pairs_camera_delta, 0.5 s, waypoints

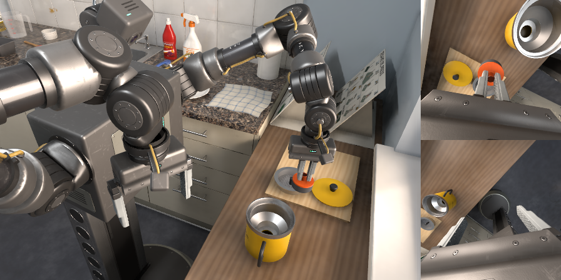R -97 115 564, -1 80 60, -84 32 -44, 110. L 263 99 883, -1 80 60, -99 -9 12, 14. Base. Camera 1629, 1 -80 -60

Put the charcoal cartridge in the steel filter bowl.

R: position x=+0 y=+0 z=+0 | L: position x=-96 y=+51 z=-74 rotation rx=-0.1 ry=-0.1 rz=+0.2 grip=-14 | base forward=+0 left=+0 turn_left=+0.0
